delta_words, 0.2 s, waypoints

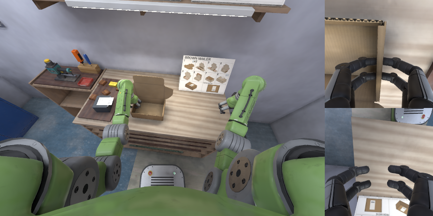R 432 611 380, 0 100 4, -100 0 0, 37, tips 18 -26 130, 18 26 130, -18 26 131, -18 -26 131. L -219 735 503, 2 100 9, -99 1 11, 5, tips 19 11 130, 18 -10 130, -18 -10 130, -18 10 130. Base. Head 0 57. Camera 775, 1 83 55, 100 -1 0

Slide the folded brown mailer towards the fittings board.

R right 0t500500500i500500500m500500500r500500499 L left 14 away 11 tipaway 1 cw 1 close 5t500491494i500515492m500516491r500484491 B500500500 E500500
